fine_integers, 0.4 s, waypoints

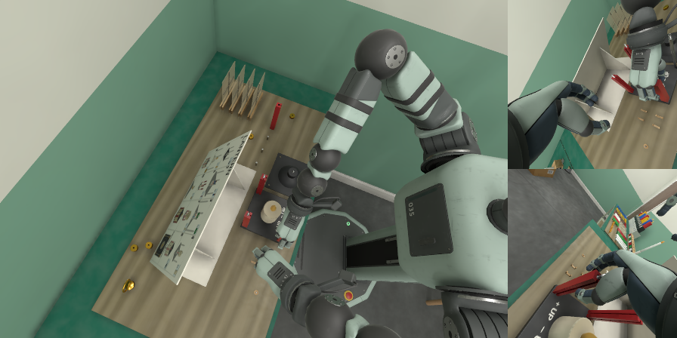R 398 43 149, -3 2 -100, 31 95 1, 37, tips 13 14 104, 20 64 106, 5 64 105, -8 34 55. L 455 141 290, 1 0 -100, -78 63 0, 39, tips 13 -14 104, 20 -66 105, 6 -66 105, -8 -34 55. Base. Camera 540 168 880, -2 -39 -92, -99 -14 8
39787,4308,14941,-4892,-30704,-313,3708,1259,1443,10433,1975,6385,10555,550,6438,10470,-815,3378,5538,45494,14069,28990,-13466,28321,-15,3921,1270,-1376,10425,2009,-6555,10532,564,-6558,10542,-839,-3374,5537,0,0,0

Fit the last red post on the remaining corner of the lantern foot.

39860,4352,18500,-4893,-30704,-315,3722,1268,1357,10482,1962,6441,10566,549,6445,10466,-815,3378,5565,45496,14067,28990,-13465,28319,-9,3945,1253,-1402,10420,2057,-6562,10483,568,-6565,10538,-842,-3397,5516,-2,9,-3
